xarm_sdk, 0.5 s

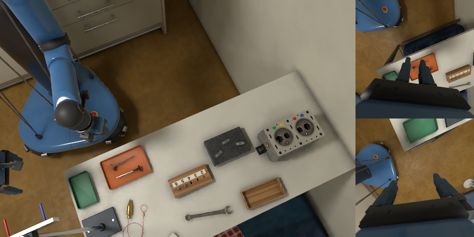R 483 22 170, 8 8 -99, 100 -1 8, 94. L 388 304 154, -2 14 -99, 33 93 12, 24. Base. Camera 710 514 1152, -30 5 -95, 20 98 -1
right.set_servo_cartesian([482.7, 22.1, 169.5, 175.2, -4.8, 90.0])
right.set_gripper_position(850)
left.set_servo_cartesian([387.9, 303.7, 154.0, 172.8, -4.0, 160.9])
left.set_gripper_position(220)
base.move(0.0, 0.0, 0.0)

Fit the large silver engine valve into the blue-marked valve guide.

right.set_servo_cartesian([482.6, 22.0, 169.6, 175.2, -4.9, 90.0])
left.set_servo_cartesian([432.6, 312.2, 135.5, 168.2, 2.8, 208.5])
